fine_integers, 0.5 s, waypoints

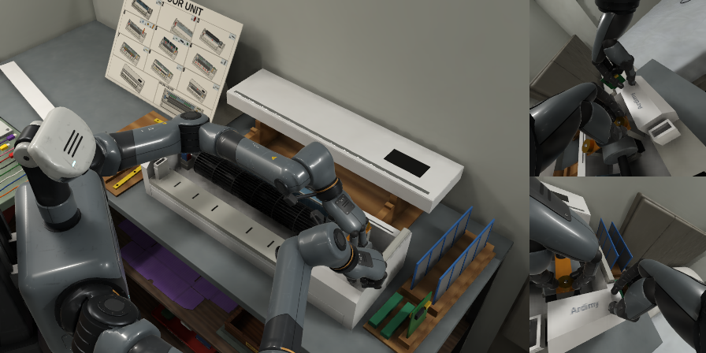R 613 -164 146, 3 17 -99, 97 -23 -1, 5, tips 17 31 123, 25 61 125, 6 44 75, -13 40 67. L 618 -68 143, 3 0 -100, -53 85 -2, 16, tips 16 -29 123, 25 -62 125, 6 -61 124, -13 -40 63. Base. Camera 172 -793 1165, 24 68 -69, 94 -33 0
61350,-16382,14586,-23739,-18753,-1978,451,1656,3140,12329,2476,6096,12495,560,4386,7497,-1311,4036,6682,61788,-6804,14335,-8614,29897,-178,1590,1649,-2888,12344,2482,-6174,12514,560,-6081,12434,-1321,-4049,6261,0,0,0

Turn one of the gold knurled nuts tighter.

61383,-16425,13883,-23744,-18741,-1940,642,1590,2950,12381,2481,6152,12533,560,4396,7539,-1315,4035,6693,61788,-6830,14326,-471,31135,-301,75,2251,-7077,10246,2282,-3669,11413,560,-4218,11431,-1326,-4149,5761,-3,0,-4
